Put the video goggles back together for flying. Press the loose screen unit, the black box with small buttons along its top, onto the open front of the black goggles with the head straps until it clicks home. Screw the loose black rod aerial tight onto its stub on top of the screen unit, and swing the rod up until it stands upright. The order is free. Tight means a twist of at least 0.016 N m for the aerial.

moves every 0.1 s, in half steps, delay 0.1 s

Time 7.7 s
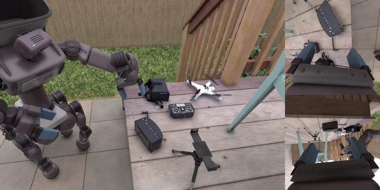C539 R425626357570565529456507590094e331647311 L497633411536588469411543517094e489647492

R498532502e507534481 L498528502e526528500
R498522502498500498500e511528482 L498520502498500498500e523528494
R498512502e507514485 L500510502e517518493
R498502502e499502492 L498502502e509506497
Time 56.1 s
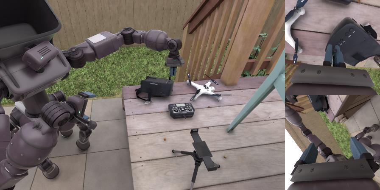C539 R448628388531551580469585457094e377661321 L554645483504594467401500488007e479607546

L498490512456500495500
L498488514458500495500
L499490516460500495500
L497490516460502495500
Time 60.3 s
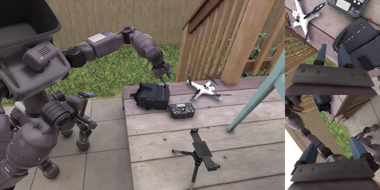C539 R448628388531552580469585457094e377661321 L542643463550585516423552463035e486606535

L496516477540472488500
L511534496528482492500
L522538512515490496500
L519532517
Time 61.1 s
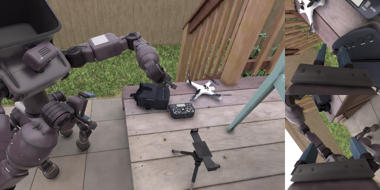C539 R448628388531551580469585457094e377661322 L545651462551575542432565465035e492608524

hold
L502502500498500502500
L504502501496496501465
L504502501
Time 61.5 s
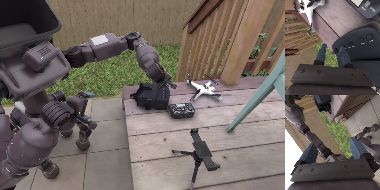C539 R448628388531551580469585457094e377661322 L545651462550576541432564464035e491608524

L502502498498496500500
hold
L500500500
hold
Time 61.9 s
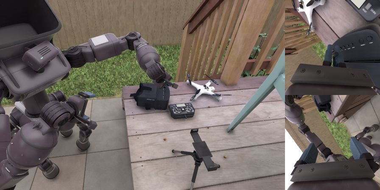C539 R448628388531551580469585457094e377661322 L546651462550576541433564462007e492608524

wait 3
L499496504494502501500
L496490510483500503500
L499486520477500502500
L504486527477500502500
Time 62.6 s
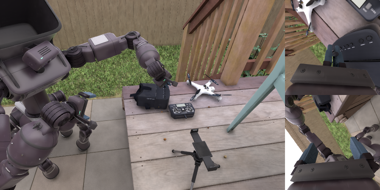C539 R448628388531551580469585457094e377661322 L545650464549580534433560456007e490608528

L511488532483500503500
L515490533489500502500
L520494536496500501500
L521498542
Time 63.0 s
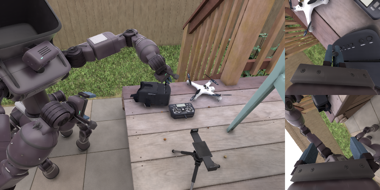C539 R448628388531551580469585457094e377661322 L548648471549583527432555452007e486607535

L525498547
L525498547500500502500
L525498543
L522500538504500503500
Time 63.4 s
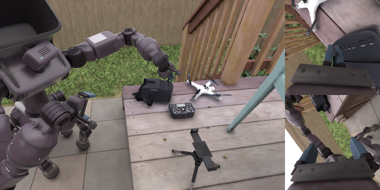C539 R448628388531552580469585457094e377661322 L554648480548583527432555452007e484607540

L520502526510500502500
L514504512514500500500
L510508500516500499500
L505510495518500499500
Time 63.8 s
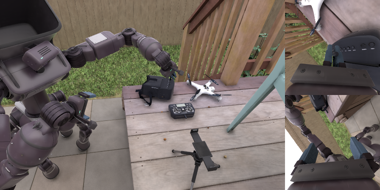C539 R448628388531552580469585457094e377661322 L557650483549580534432559457007e485607539

L501508492516500501500
L499508492510500500500
L499504496504500501500
hold
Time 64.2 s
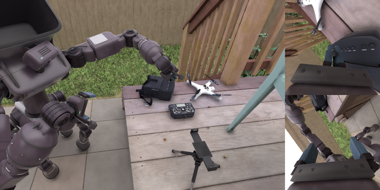C539 R448628388531552580469585457094e377661322 L557651482550577541433564462007e487608535

L500502498500500502500
hold
hold
hold
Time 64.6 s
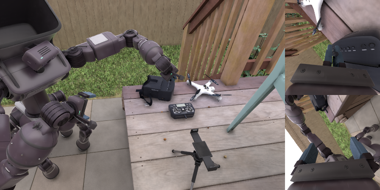C539 R448628388531551580469585457094e377661322 L557651482550577541433564462007e487609535

hold
hold
hold
hold
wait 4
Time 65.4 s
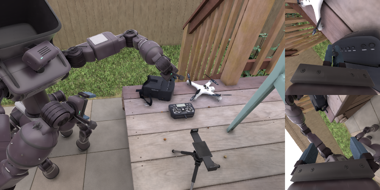C539 R448628388531551580469585457094e377661322 L557651482549577541433563462007e487609535

hold
hold
hold
hold
hold
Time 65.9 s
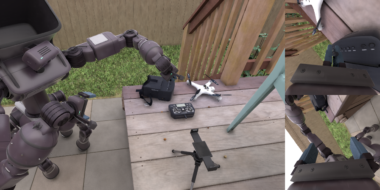C539 R448628388531551580469585457094e377661322 L557651482549577541433563462007e487609535

hold
L500502500490500500500
L500502498480500499500
L500502498472500497500
L500504498468500497500
L500504498466500498500
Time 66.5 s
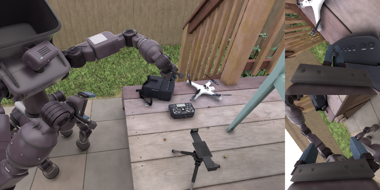C539 R448628388532551580469585457094e377661322 L557650482551581531434559454007e484608539

L500504498464500498500
L500504498460498497500
L500502498458500497500
L500502498458500497500
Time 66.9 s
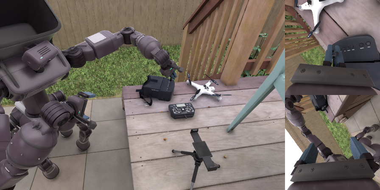C539 R448628388531551580469585457094e377661322 L557649483553584516435551444007e480606545

L500502500460500497500
L500506498472500499500
L500508498484500501500
hold
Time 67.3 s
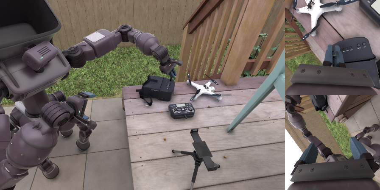C539 R448628388532551580469585457094e377661322 L557647483554584500436542436007e476605550

L501510496
hold
L501508496486500502500
L500506500472500499500
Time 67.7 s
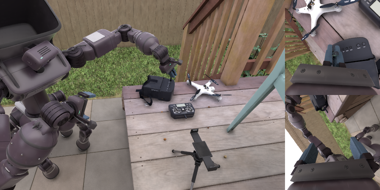C539 R448628388531551580469585457094e377661322 L557647483555584498436540435007e476605550

L499502504460500499500
L499502506458500499500
L499502506458498499500e470502534
L499502506458498497500
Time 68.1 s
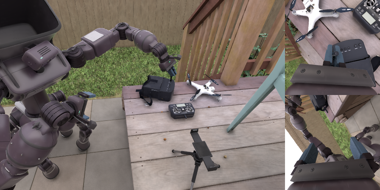C539 R448628388532551580469585457094e377661322 L557646485556580478436525427007e470604556

L499504508456500497500
L498504510456500497500
L498504510460498497500
L500504510464498498500
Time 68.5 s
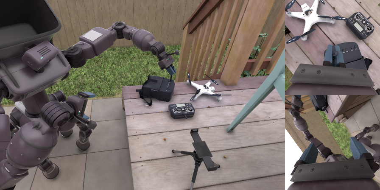C539 R448628388531551580469585457094e377661322 L557645487559568456437504422007e464604562

L500506510468500499500
L501506508474500500500
L499506506482504499500
L500508500490514498500
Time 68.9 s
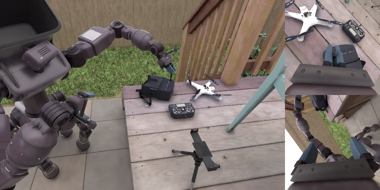C539 R448627388532551580470585457094e377661322 L556644489558562447436495423007e461604565

L500508498496524499500
L501508496498530500500
L499506496498532500500
L496506497498532500500
